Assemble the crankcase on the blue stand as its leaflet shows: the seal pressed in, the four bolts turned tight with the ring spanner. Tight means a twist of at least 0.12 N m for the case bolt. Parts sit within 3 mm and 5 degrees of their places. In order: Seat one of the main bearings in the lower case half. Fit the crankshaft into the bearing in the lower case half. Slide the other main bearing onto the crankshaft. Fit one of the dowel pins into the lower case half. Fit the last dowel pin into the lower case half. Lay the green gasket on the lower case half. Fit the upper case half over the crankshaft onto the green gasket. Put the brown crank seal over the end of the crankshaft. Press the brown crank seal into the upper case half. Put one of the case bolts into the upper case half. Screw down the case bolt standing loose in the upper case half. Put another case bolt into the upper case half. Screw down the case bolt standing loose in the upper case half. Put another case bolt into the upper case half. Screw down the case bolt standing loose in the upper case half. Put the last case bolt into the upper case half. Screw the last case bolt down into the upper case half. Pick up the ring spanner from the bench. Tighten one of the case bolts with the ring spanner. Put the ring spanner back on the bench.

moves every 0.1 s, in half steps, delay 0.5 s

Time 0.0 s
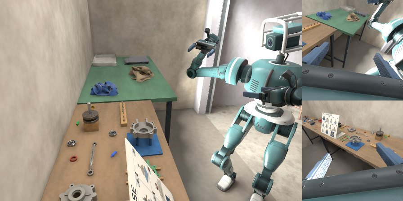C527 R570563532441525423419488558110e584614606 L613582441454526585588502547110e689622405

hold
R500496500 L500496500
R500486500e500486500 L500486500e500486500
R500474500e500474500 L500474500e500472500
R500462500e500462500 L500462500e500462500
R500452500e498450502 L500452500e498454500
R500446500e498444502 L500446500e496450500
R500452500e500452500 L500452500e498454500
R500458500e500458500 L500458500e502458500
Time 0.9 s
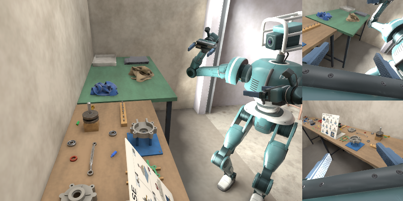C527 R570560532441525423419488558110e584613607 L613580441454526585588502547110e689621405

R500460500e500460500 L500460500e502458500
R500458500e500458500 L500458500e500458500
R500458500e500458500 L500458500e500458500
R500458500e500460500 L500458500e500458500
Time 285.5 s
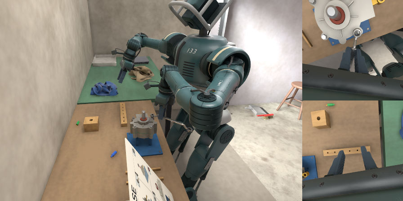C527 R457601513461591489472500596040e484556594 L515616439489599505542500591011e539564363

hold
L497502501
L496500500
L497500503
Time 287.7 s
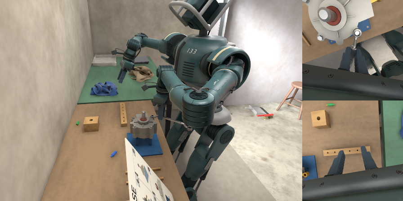C527 R457601513461591489472500596040e484556594 L515617440497600502543500590011e534564366

hold
L497500497500512500500
L494500493500520500500
L495500496500516500500
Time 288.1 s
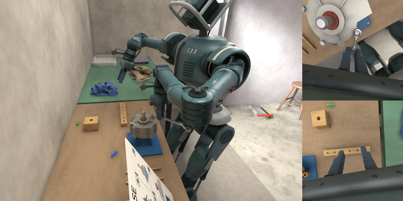C527 R457601513461591489472500596040e484556594 L514617439501600500557499582011e534563366

hold
L498500499501502503500
hold
hold
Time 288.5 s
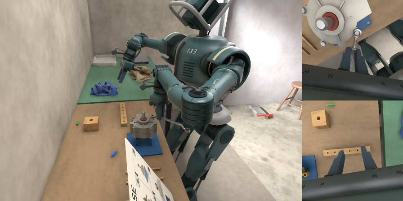C527 R457601513461591489472500596040e484556594 L514617439501600500560500580011e534563366

L501498503500494500500
L502496505500486500500
L502490505501488503500
L500486500503498503500
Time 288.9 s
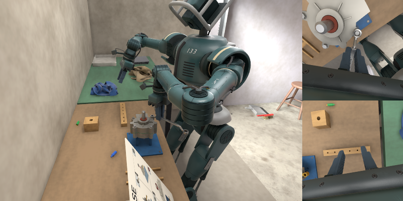C527 R457601513461591489472500596040e484556594 L514617438501600500565500576011e535563366

L498484484506512507500
L498488467508526507500
L496496447509542506500
L492502430507556505500
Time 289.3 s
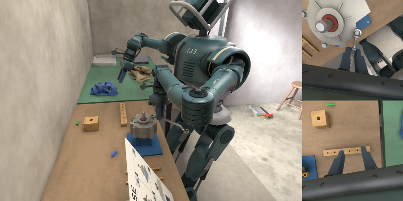C527 R457601513461591489472500596040e484556594 L514617438501600500561500579011e534563366

L490504423505562504500
L494504424503562503500
L495504438504552501500
L495502453502538501500
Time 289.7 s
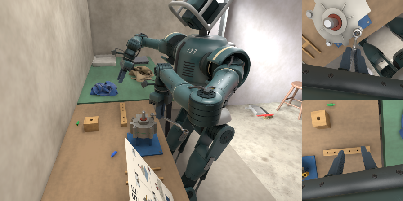C527 R457601513461591488472500596040e484556594 L514614435496600504567500574011e540562362

L497502475502522501500
hold
L500500500
hold
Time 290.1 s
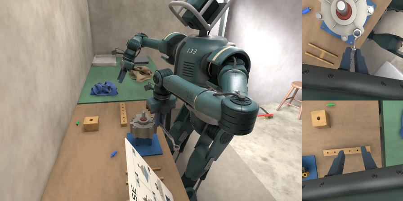C527 R457601513461591488472500596040e484556594 L512614420496599510592499540011e559562355

L498498499497500501500
L492500499497498501500
L486502498e488496502
L482504497e486496503
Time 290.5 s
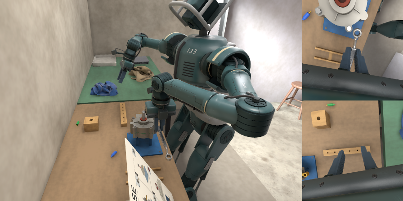C527 R457601513461591489472500596040e484556594 L511615414498599512597499523011e565562353

L482506497e488500502
L486508497e490504503
L492506499e496502500
L498506499e497502501
